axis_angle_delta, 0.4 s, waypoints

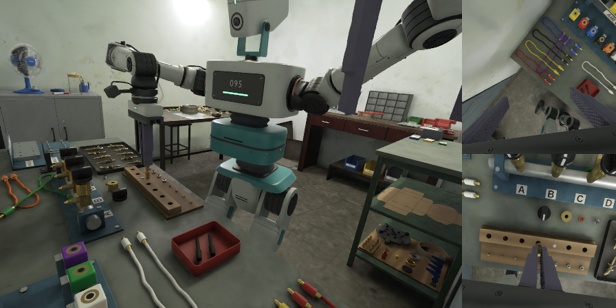R 424 -99 941, 0 1 -100, -22 -98 -1, 6. L 464 464 1175, 0 0 -100, 59 -81 0, 128. Base. Camera 811 461 1195, -78 -54 -32, -59 81 8

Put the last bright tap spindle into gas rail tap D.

right position: 6.4 -12.2 5.9; rotation: -0.91 0.41 -0.12 0.6; gripper: 0.0
left position: 0.0 0.0 0.0
base: 0.0 0.0 0.0
